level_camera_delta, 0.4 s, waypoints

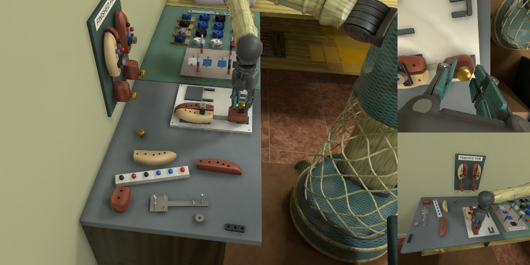R 172 855 995, 1 100 0, 86 -1 -51, 37. Base. Camera 953, 1 71 70, 100 -2 0

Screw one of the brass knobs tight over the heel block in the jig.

R500500500499469501463 B500500500
